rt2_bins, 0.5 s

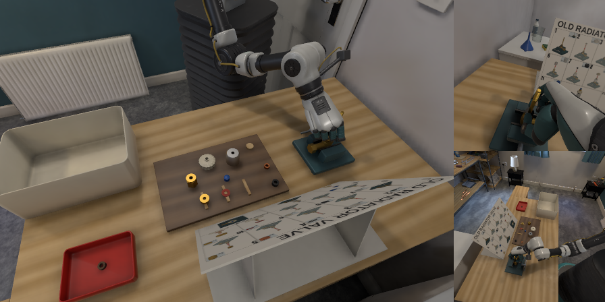R 630 -295 91, 28 32 -91, 80 -60 4, 6, tips 18 31 107, 18 60 108, 7 44 68, -10 41 60, -22 41 55. Base. Camera 696 -821 584, -41 46 -79, 76 65 -1

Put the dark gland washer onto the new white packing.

0 128 128 129 128 128 124 219 128 121 129 127 136 130 128 128 129 128 128 128 128 128 128 128 128 128
